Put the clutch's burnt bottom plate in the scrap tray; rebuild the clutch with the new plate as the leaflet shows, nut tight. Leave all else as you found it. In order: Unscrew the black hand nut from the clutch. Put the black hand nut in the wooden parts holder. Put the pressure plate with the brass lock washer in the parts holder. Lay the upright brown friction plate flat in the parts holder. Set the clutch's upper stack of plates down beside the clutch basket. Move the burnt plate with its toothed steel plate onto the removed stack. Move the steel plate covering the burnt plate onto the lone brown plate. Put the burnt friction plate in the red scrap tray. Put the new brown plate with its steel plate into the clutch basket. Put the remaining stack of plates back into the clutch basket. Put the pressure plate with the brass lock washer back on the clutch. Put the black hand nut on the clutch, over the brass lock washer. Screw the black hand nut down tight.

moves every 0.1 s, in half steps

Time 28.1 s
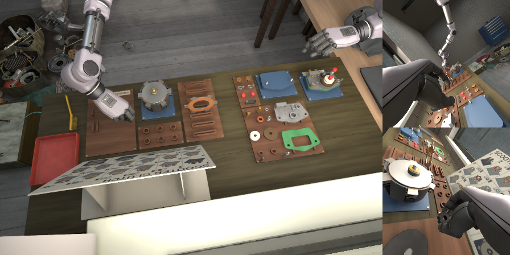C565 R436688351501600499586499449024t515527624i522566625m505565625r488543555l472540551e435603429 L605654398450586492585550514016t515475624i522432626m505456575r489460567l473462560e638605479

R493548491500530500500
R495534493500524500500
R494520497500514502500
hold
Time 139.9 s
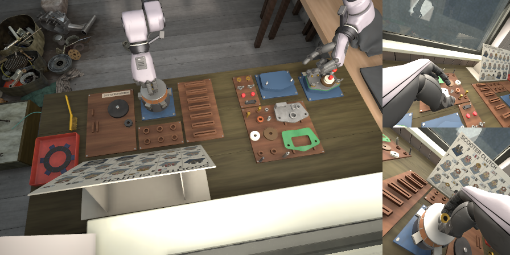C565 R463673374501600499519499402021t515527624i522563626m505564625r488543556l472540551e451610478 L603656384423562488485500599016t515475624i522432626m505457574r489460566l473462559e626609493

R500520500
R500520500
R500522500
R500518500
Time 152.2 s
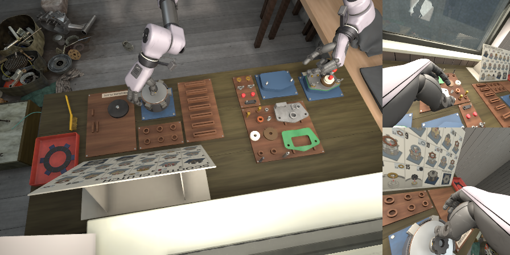C565 R455674364500600499430500428043t520519624i523577625m505577626r489540566l473538559e472618464 L603656384423562488485500599016t515475624i522432626m505457574r489460566l473462559e626609493

R492504527502470500500t493500500
R504504531500470500500t494496500
R516504529500470500500t496492501
R527504524500470500500t499490501
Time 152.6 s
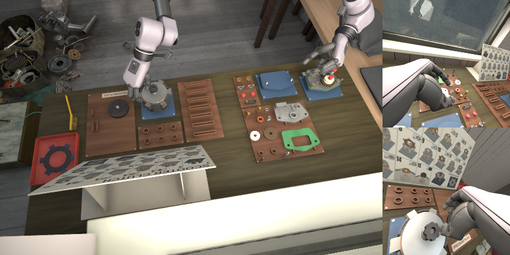C565 R454674369500600500445500416037t512524623i523577625m505577626r489540566l473538559e467616472 L602657384423562488485500599016t515475624i522432626m505457574r489460566l473462559e626609493

R536504513500470498500t502489501
R540502504500470498500t505491501
R538500489500470498500t506495500
R532500478500472498500t506499500
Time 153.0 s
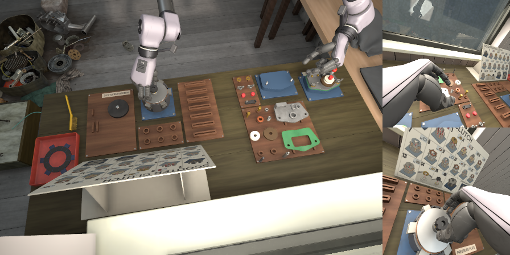C565 R462675370500600500469500405052t512510624i523577625m505577626r489540566l473538559e469616474 L603657384423562488485500599016t515475624i522432626m505457574r489460566l473462559e626609493

R522500471498470500500t505502500
R513500470500470500500t503505500
R498500471500470500500t501507500
R488498474500470500500t499509500
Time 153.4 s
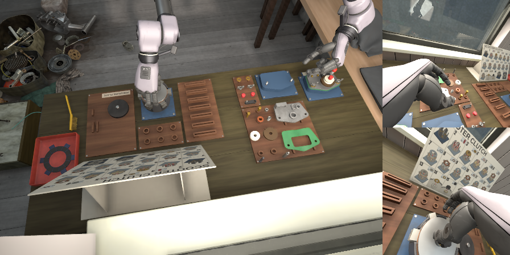C565 R466675364500600500490500400052t520509624i523577625m505577626r489540566l473538559e466616469 L603656384423562488485500599016t515475624i522432626m505457574r489460566l473462559e626609493

R480498485500470500500t497508500
R474500496500470500500t494506500
R476502515500470500500t493501500
R484504526502470500500t494497500
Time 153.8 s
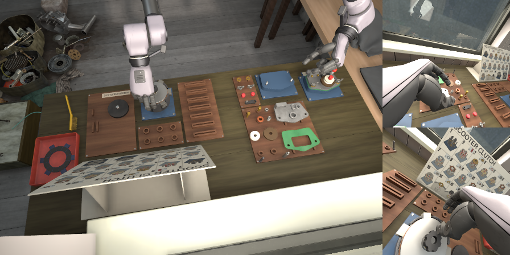C565 R462674362500600499513499401039t517523624i523577625m505577626r489540566l473538559e456614467 L603656384423562488485500599016t515475624i522432626m505457574r489460566l473462559e626609493

R493504533502470500500t495493500
R502506539502470500500t498490501
R515506539502470498500t501489501
R527504534500470498500t504490501
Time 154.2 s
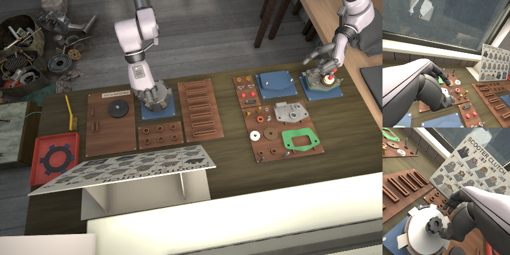C565 R462675369499600500535500406046t509516624i523577625m505577626r489540566l473538559e448611470 L602657384423562488485500599016t515475624i522432626m505457574r489460566l473462559e626609493

R535502521500470498500t506495501
R537502510502472498500t506499501
R533500493500472500500t505502500
R530500486500470500500t504505500
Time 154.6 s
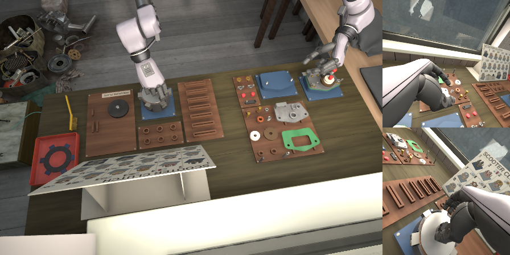C565 R469675371500600500555500416054t515507625i523577625m505577626r489540566l473538559e449611469 L603657384423562488485500599016t515475624i522432626m505457574r489460566l473462559e626609493

R521500479500470498500t502507500
R510498475500470498500t499508500
R496498475500470500500t497508500
R483500479500470502500t494505499
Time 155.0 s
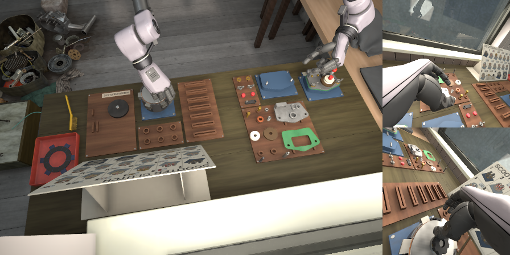C565 R473675367501600500572499431044t521518625i523577625m505577626r489540566l473538559e448612461 L603656384423563488485500599016t515475624i522432626m505457574r489460566l473462559e626609493

R473500492500470502500t493500499
R469502505502470500500t494496500
R471504518502470500500t495492501
R476504529502470500500t498489501
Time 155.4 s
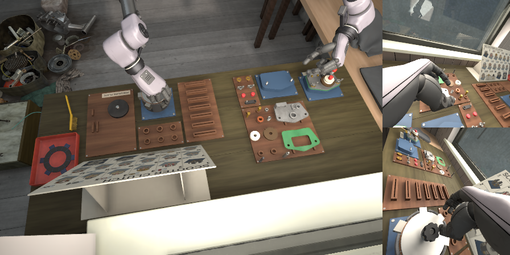C565 R468675366500600499586500448038t512523623i523577625m505577626r489540566l473538559e441610456 L603656384423562488485500599016t515475624i522432626m505457574r489460566l473462559e626609493

R486504540502470500500t500489501
R496504544502470500500t504491501
R510504542502470498500t506495501
R520502531502470500500t506500500
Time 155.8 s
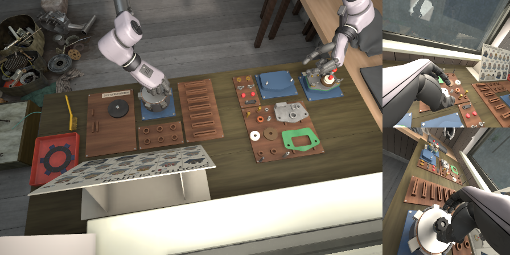C565 R467675374500600500595500469052t512509624i523577625m505577626r489540566l473538559e437607457 L603657384423562488485500599016t515475624i522432626m505457574r489460566l473462559e626609493

R527502520500470500500t505503500
R531502511500470500500t503505500
R530500500500472500500t502507500
R526500490500470500500t500508500
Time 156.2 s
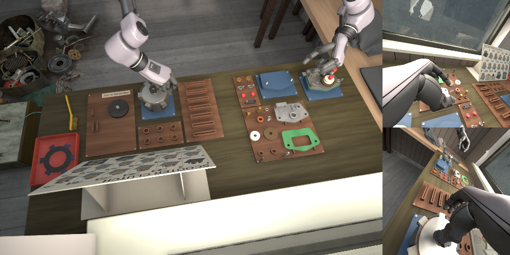C565 R473675378500600500600500491053t519509624i523577625m505577626r489540566l473538559e443610455 L603657384423562488485500599016t515475624i522432626m505457574r489460566l473462559e626609493

R515500480500470500500t497509500
R504498472500470500500t494506500
R488498474500470500500t493501500
R474500482500470500500t493496500
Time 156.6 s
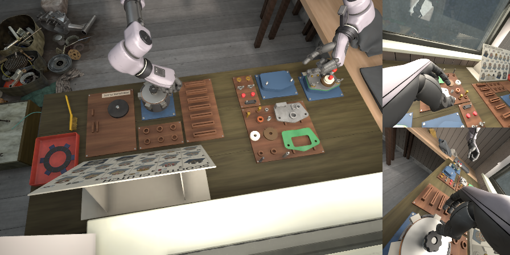C565 R475675374501600500599500510039t518523624i523577625m505577626r489540566l473538559e448613446 L603656384423563488485500599016t515475624i522432626m505457574r489460566l473462559e626609493

R465502493502470502500t495493500
R461502502502470502500t497489501
R461502516502470502500t500486501
R462504525502470502500t503485501
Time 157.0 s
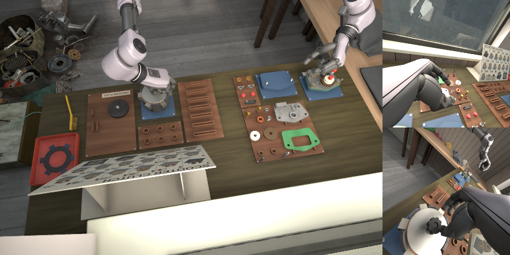C565 R469675373501600499593499536040t509522623i523577625m505577626r489540566l473538559e448612440 L603656384423562488485500599016t515475624i522432626m505457574r489460566l473462559e626609493

R463504515502470500500t506486501
R463502503504468499500t509491501
R479498493502470498500t504501500
R493500493500474500500t501507500
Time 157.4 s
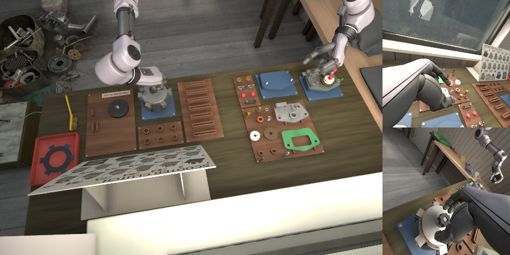C565 R463675375502600501584498554053t515508624i523577625m505577626r489540566l473538559e448611435 L603657384423562488485500599016t515475624i522432626m505457574r489460566l473462559e626609493

R500502500500484502500t500508500
hold
hold
hold
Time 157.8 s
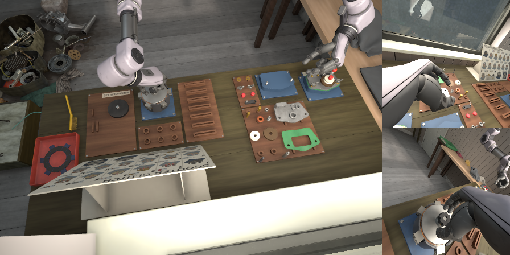C565 R463675375501600501578499562046t515516624i523577625m505577626r489540566l473538559e450612434 L603656384423562488485500599016t515475624i522432626m505457574r489460566l473462559e626609493

R498500502500498500500t500501500i500499500m500497499
R498500502500494500500t500504500i500495500m500494499
R498500502t500504500
R500500500500498500500t500504500i500496500m500495500
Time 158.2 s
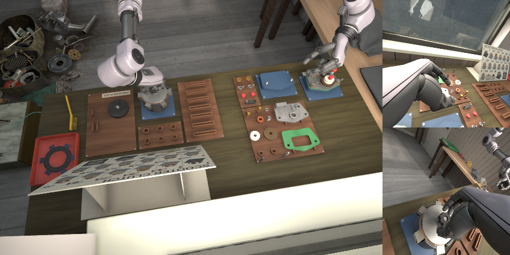C565 R462675375501600501577499564037t515520624i523572625m505571625r489540566l473538559e451612434 L603656384423562488485500599016t515475624i522432626m505457574r489460566l473462559e626609493

Rt500504500i500496500m500496500
Rt500504500i500496500m500496500
Rt500504500i500496500m500495500
Rt500504500i500496500m500501500
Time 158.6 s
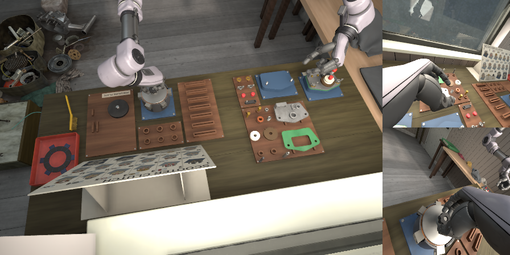C565 R462675375501600501576499565028t515524624i522567625m505568626r489540566l473538559e451612433 L603656384423562488485500599016t515475624i522432626m505457574r489460566l473462559e626609493

Rt500504500i500496500m500501500
Rt499500500i500495500
Rt501513497i500494499m500492498r500500499
Rt503528490i499487495m500485494r500500497l500500498
Rt505541481i498480492m500480491
Rt504537484i499482493m500482492r500500497l500500497
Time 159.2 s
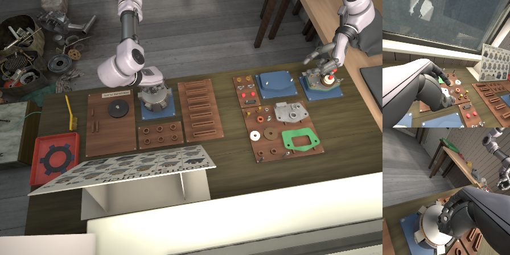C565 R462676375501600501576499565024t515527624i522565625m505566625r489540564l473538557e451612433 L603657384423562488485500599016t515475624i522432626m505457574r489460566l473462559e626609493

Rt503528489i499486495m500486494r500500497
Rt504526490m500487495l500500498
Rt504527490r500500497l500500498
Rl500500498
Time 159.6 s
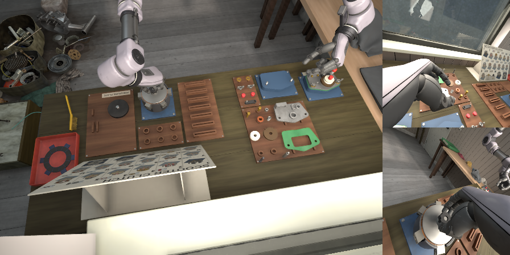C565 R462676375501600501576499564024t515527624i522566625m505566625r489540560l473538554e451612433 L603656384423562488485500599016t515475624i522432626m505457574r489460566l473462559e626609493

Ri499486496r500501497l500501498
hold
Rr500501498l500501498
R500500502500516500500
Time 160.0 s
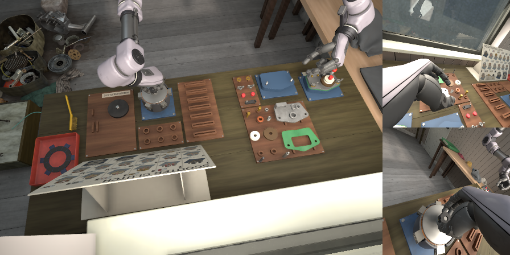C565 R462676375501600501577499563024t515527624i522566625m505566625r488541557l473539552e451612433 L603656384423562488485500599016t515475624i522432626m505457574r489460566l473462559e626609493

R500500502500552500500
R502500502500570500500t505531488i499484494m500485494r500501499l500501499
R502500502500562500500t507534486i499482494m500483493
R502500500500552498500t509538483i498481493m500481492r500501499
